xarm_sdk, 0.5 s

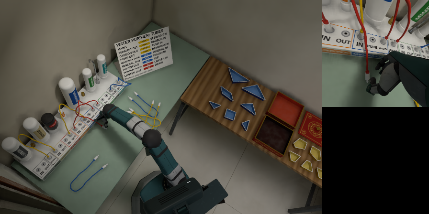R 627 162 38, -36 19 -91, 91 -15 -39, 16, tips 17 25 106, 17 69 108, 6 43 75. Base. Camera -12 351 1580, 32 -33 -89, -56 -82 11
arm.set_servo_cartesian([626.9, 161.8, 38.3, -157.1, -6.9, 77.7])
arm.set_gripper_position(145)
arm.move_thumb(16.8, 24.9, 106.3)
arm.move_index(17.1, 69.0, 108.0)
arm.move_middle(6.2, 43.5, 74.6)
base.move(0.0, 0.0, 0.0)

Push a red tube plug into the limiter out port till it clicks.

arm.set_servo_cartesian([619.8, 169.8, 13.8, -157.6, -6.6, 80.6])
arm.set_gripper_position(149)
arm.move_thumb(16.9, 24.8, 106.3)
arm.move_index(17.1, 68.9, 108.1)
arm.move_middle(5.4, 43.5, 74.5)
base.move(-0.1, 0.0, 0.0)
